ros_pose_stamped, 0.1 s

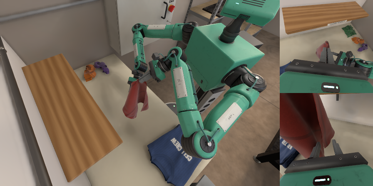R 560 -37 1046, 50 69 -52, 80 -60 -1, 42. L 531 13 1257, 73 -15 -67, -21 -98 0, 3. Base. Camera 726 430 1776, -24 -53 -81, -94 35 5
right_pose: {position: {x: 0.5604, y: -0.0367, z: 1.0461}, orientation: {x: -0.781, y: -0.390, z: -0.434, w: 0.223}}
right_gripper: {position: 0.0415}
left_pose: {position: {x: 0.5312, y: 0.0135, z: 1.2570}, orientation: {x: 0.909, y: -0.097, z: 0.404, w: 0.041}}
left_gripper: {position: 0.0028}
base: {forward: 0.0000, left: 0.0000, turn_left: 0.000}

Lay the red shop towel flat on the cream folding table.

right_pose: {position: {x: 0.5689, y: -0.0265, z: 1.0382}, orientation: {x: -0.781, y: -0.390, z: -0.435, w: 0.223}}
left_pose: {position: {x: 0.5313, y: 0.0134, z: 1.2570}, orientation: {x: 0.908, y: -0.098, z: 0.404, w: 0.041}}
left_gripper: {position: 0.0000}
